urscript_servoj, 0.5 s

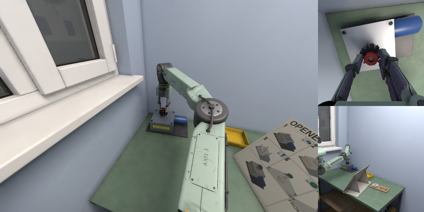R joints 13 110 -90 56 -73 101 50, 836 183 153, 0 0 -100, -9 -100 0, 38. Torso joints 601. Base. Camera 242 27 535, 82 26 -51, 30 -95 0
servoj([0.2265, 1.9199, -1.5788, 0.9823, -1.2699, 1.7560, 0.8772])
rq_move(174)
set_torso([0.601])
set_base([0.000, 0.000, 0.0000])

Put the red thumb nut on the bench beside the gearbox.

servoj([0.2262, 1.9635, -1.6604, 0.9856, -1.1917, 1.7129, 2.0825])
set_base([0.000, 0.000, 0.0001])
